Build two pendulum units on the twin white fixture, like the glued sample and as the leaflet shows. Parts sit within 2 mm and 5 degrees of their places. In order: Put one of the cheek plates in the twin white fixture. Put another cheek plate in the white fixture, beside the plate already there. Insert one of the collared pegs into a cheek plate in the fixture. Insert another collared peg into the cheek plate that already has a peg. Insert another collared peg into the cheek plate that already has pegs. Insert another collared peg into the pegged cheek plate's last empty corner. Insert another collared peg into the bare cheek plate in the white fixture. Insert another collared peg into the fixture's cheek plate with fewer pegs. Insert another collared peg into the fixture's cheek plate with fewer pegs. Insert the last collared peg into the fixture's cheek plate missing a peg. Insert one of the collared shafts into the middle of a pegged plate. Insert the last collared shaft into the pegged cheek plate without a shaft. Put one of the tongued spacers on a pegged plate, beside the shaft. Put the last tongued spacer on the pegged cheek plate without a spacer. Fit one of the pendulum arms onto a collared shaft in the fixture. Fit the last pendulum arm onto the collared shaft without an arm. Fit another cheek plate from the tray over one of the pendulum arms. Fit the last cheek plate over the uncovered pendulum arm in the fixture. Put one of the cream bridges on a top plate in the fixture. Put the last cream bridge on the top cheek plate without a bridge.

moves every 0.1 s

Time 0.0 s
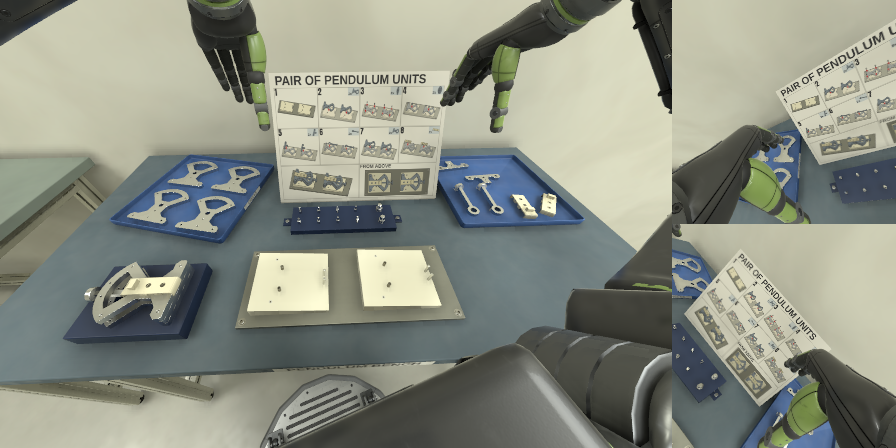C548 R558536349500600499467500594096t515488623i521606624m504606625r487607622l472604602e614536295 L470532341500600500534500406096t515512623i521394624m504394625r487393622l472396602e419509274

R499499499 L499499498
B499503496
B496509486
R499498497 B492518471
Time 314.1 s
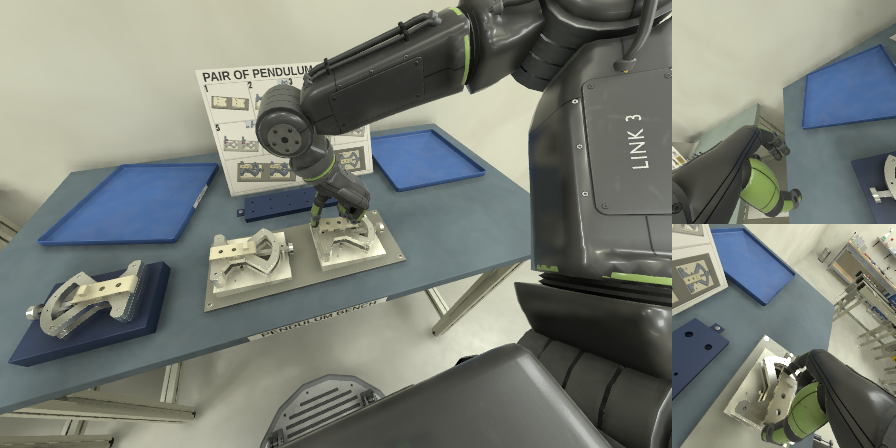C548 R501579326484599497595516528053t515500625i515592626m507545563r490542556l478542551e555503314 L355555281500600500557500418049t515486624i524421626m506421625r490460566l478461559e371545195

hold
R501499500
hold
hold
R503499500
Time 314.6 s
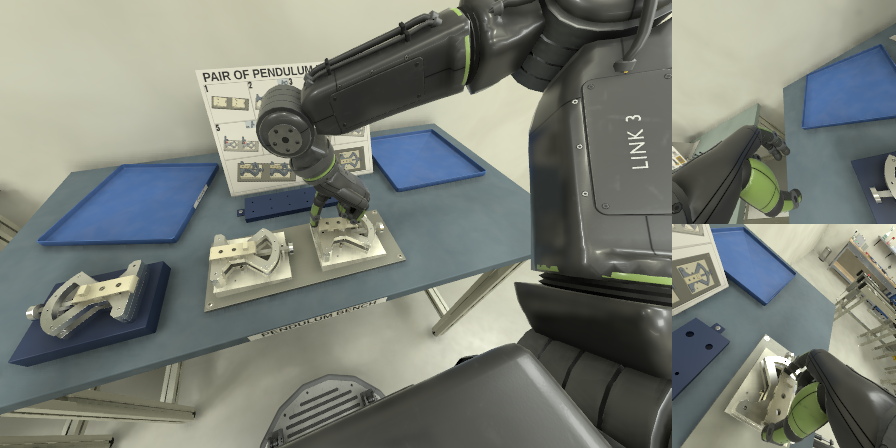C548 R501580326484599497595516528053t515500625i515592626m507545563r490542556l478542551e555504315 L355555281500600500557500418049t515486624i524421626m506421625r490460566l478461559e371545195

hold
R502499500
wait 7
R501500499
hold
hold
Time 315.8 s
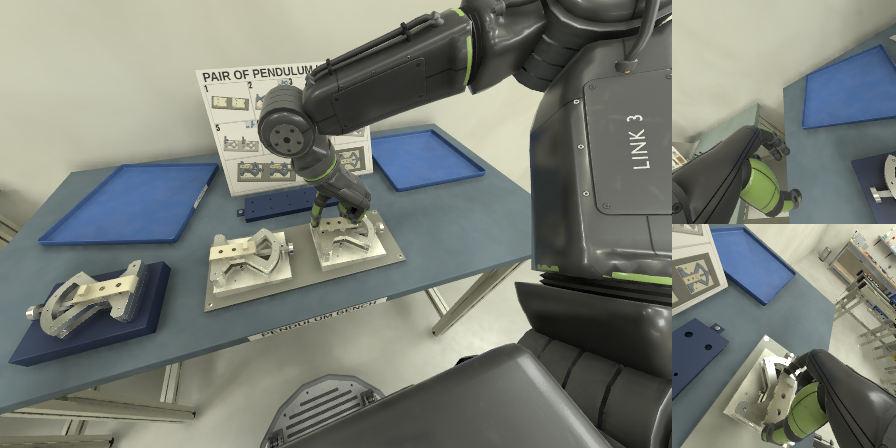C548 R502580326484599497595516528053t515500625i515592626m507545563r490542556l478542551e556504315 L355555281500600500557500418049t515486624i524421626m506421625r490460566l478461559e371545195

hold
R501500499
R501501499
R500502499
R500502499500499499500
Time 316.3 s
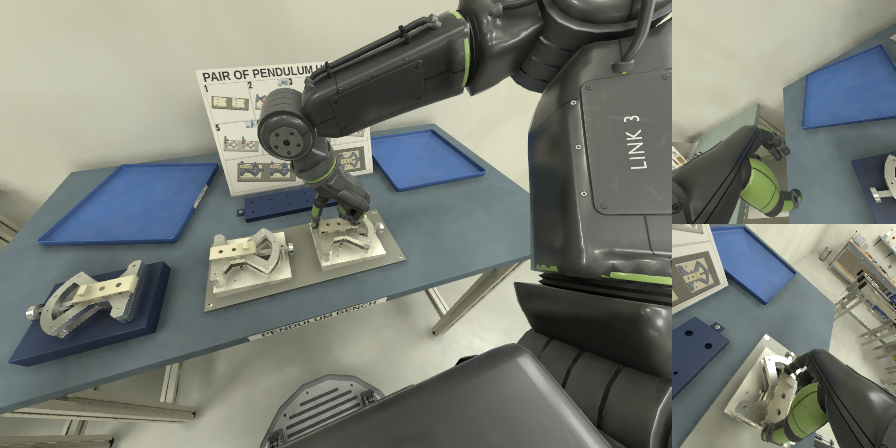C548 R501580326484599497595516528053t515500625i515592626m507545563r490542556l478542551e555504315 L355555281500600500557500418049t515486624i524421626m506421625r490460566l478461559e371545195

R500503499
R501503499
R501503499
R501502499
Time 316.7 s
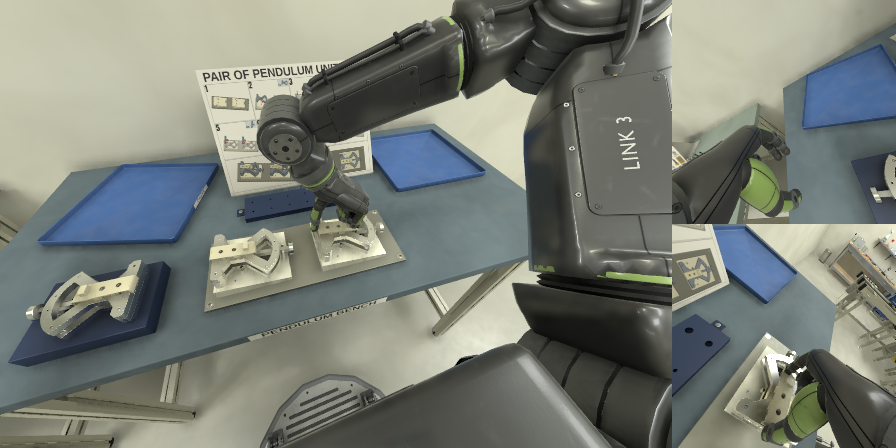C548 R501582325485599497595516529053t515500625i515592626m507545563r490542556l478542551e554504315 L355555281500600500557500418049t515486624i524421626m506421625r490460566l478461559e371545195

R501502499
R500500500
R499499500
R499499499
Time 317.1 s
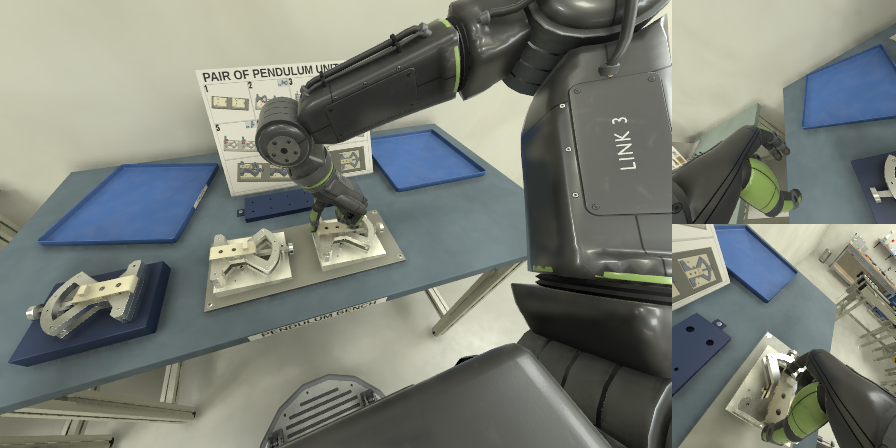C548 R501582325485599497595516529053t515500625i515592626m507545563r490542556l478542551e553505315 L355555281500600500557500418049t515486624i524421626m506421625r490460566l478461559e371545195

R499500498500500499500
R499500499501500497500
R499501499502500496500
R499501499502500496500
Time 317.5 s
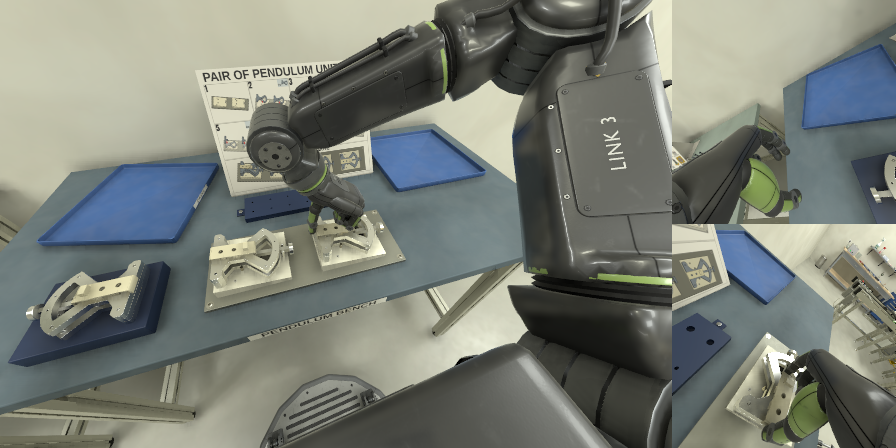C548 R500583325489599499595511529053t515500625i515592626m507545563r490542556l478542551e550504315 L355555281500600500557500418049t515486624i524421626m506421625r490460566l478461559e371545195

R500501499501500497500
R501501499500500498500
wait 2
Rt500505500i501495500
Rt501500500i500499500
Rt500498500i500502500
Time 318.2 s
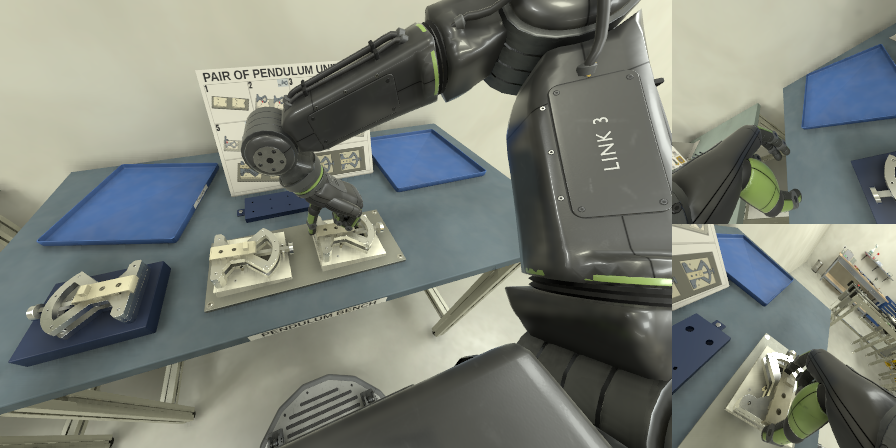C548 R500583325492600499595508529054t515500625i515592625m507545563r490542556l478542551e548504315 L355555281500600500557500418049t515486624i524421626m506421625r490460566l478461559e371545195

Rt500497500i500504500
hold
Ri500503500m500499502r500499502l500499501
Rt500499500i500502500m500499506r500499504l500499504
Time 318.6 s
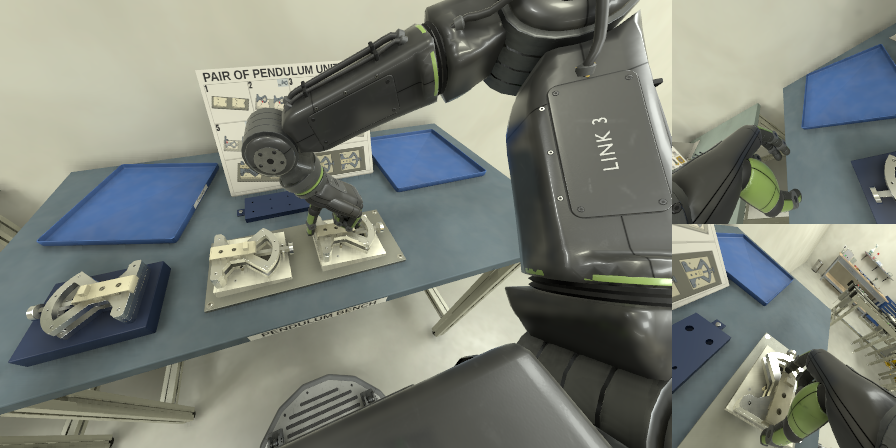C548 R500583325492600499595508529059t515497625i515597625m507544564r490542557l478541552e548504315 L355555281500600500557500418049t515486624i524421626m506421625r490460566l478461559e371545195

Rt500498500i500502500m500498507l500499503
Rm500500506r500499506l501499505
Rm499500505
Rr500499505l501499504
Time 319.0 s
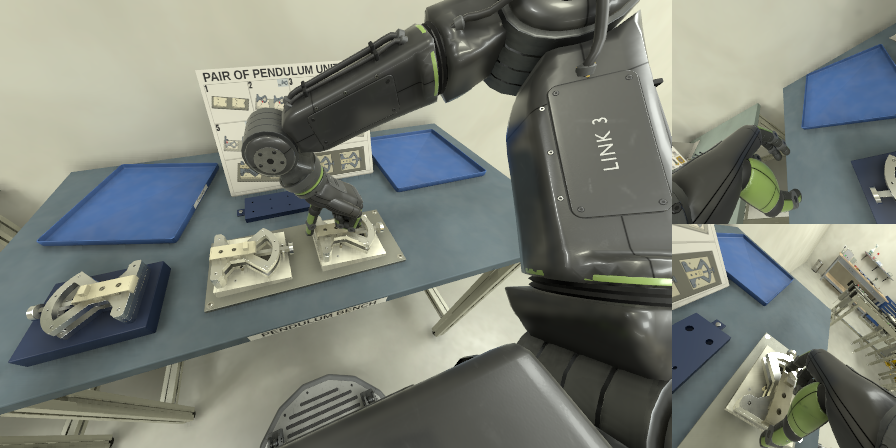C548 R500583325492600499595508529061t515495624i515599625m506543573r490540564l479540557e548504315 L355555281500600500557500418049t515486624i524421626m506421625r490460566l478461559e371545195

Rr500500502l500500502
Rr500500502
R501496500l500500501
R502490500m500500501
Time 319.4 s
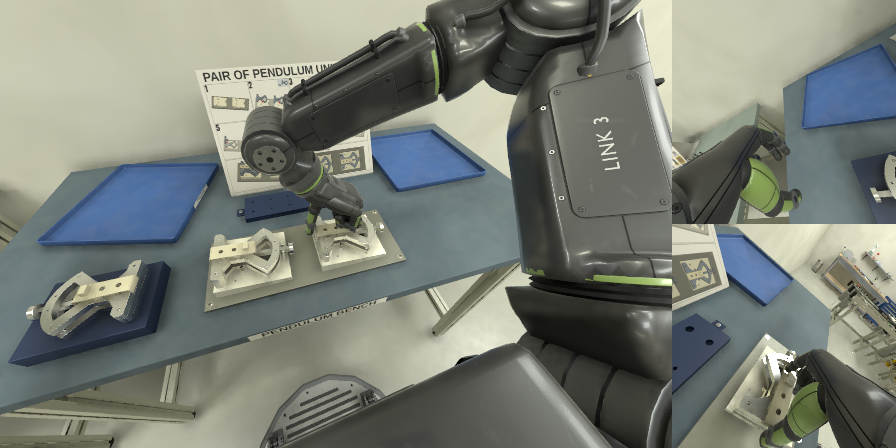C548 R500582325492600499595508529061t515495624i515599625m506543574r490540566l478539559e548504315 L355555281500600500557500418049t515486624i524421626m506421625r490460566l478461559e371545195

R505479498e505484488
R510467495e510473479
R518460488e518469472
R528459482e527470468
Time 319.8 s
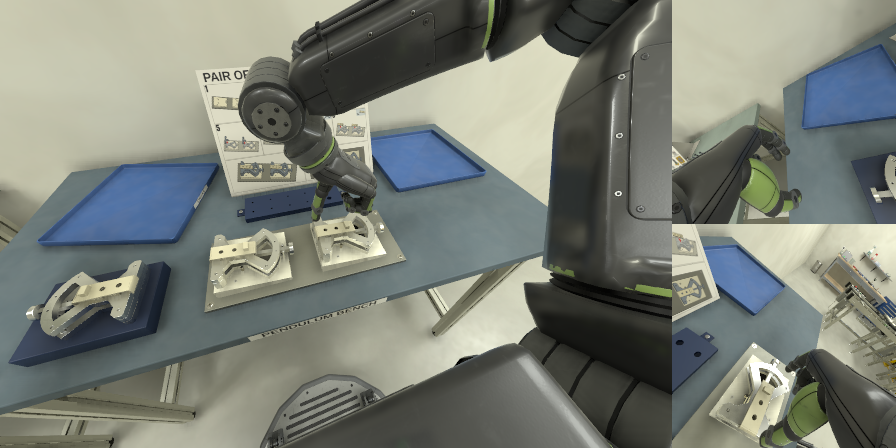C548 R505568322492600499595508529061t515495624i515599625m506543574r490540566l479539560e553495307 L355555281500600500557500418049t515486624i524421626m506421625r490460566l478461559e371545195

R531464480
R527471482
R519479487
R512486492
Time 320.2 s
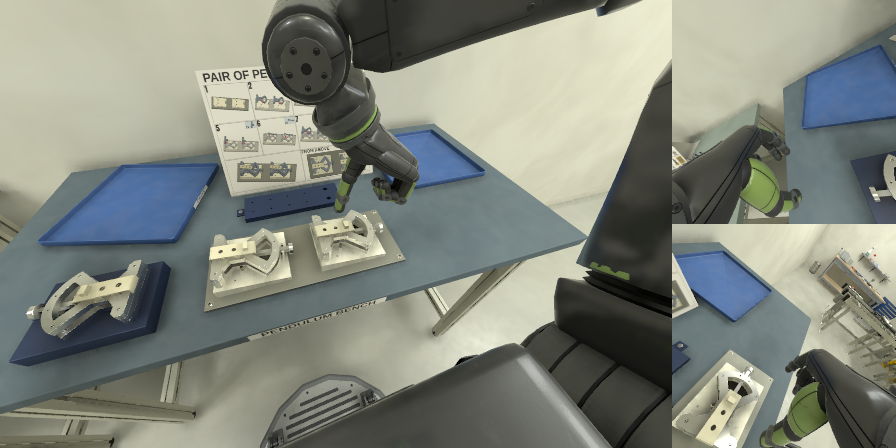C548 R515557315491600499595509529061t515495624i515599625m506543574r490540566l479539560e566488298 L355555281500600500557500418049t515486624i524421626m506421625r490460566l478461559e371545195

R507493496
R503497498
hold
hold
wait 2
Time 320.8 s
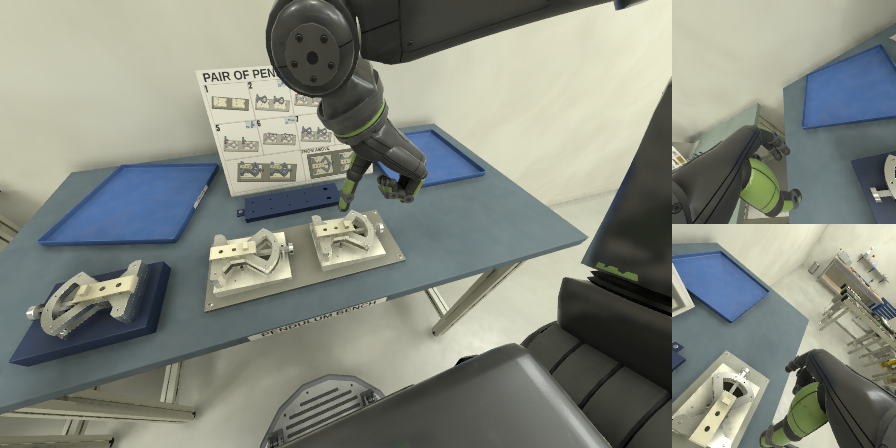C548 R516556314492600499595508529061t515495624i515599625m506543574r490540566l479539560e568488297 L355555281500600500557500418049t515486624i524421626m506421625r490460566l478461559e371545195

hold
R501500501
hold
hold
hold
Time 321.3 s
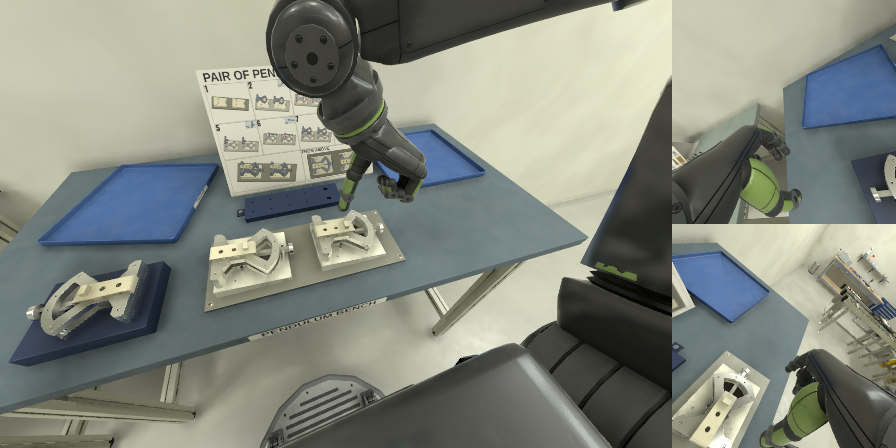C548 R516556314492600499595508529061t515495624i515599625m506543574r490540566l479539560e567488297 L355555281500600500557500418049t515486624i524421626m506421625r490460566l478461559e371545195

hold
hold
hold
hold
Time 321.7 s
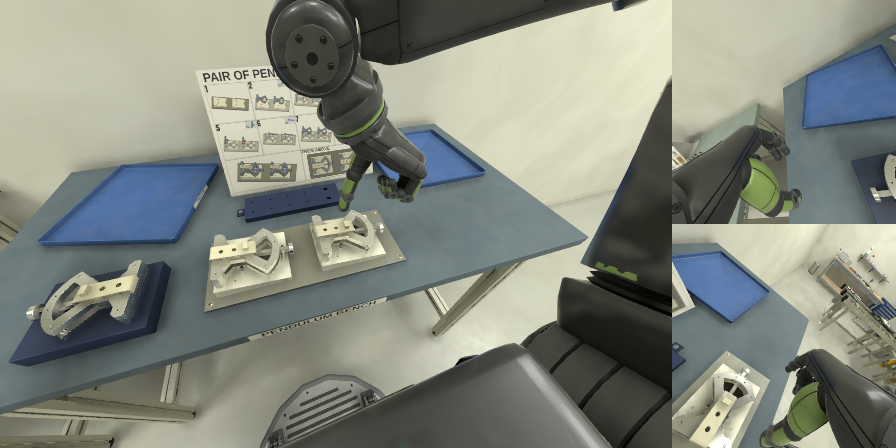C548 R516556314492600499595508529061t515495624i515599625m506543574r490540566l479539560e567488297 L355555281500600500557500418049t515486624i524421626m506421625r490460566l478461559e371545195

hold
hold
hold
hold
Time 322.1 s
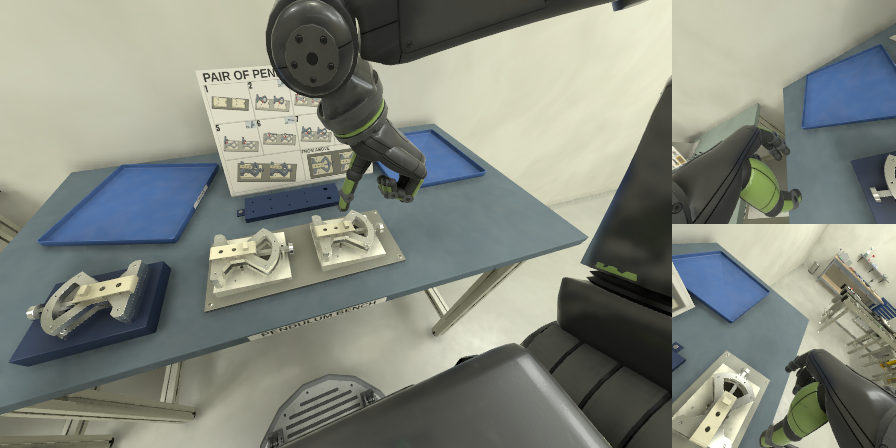C548 R516556314492600499595508529061t515495624i515599625m506543574r490540566l479539560e567488297 L355555281500600500557500418049t515486624i524421626m506421625r490460566l478461559e371545195

done
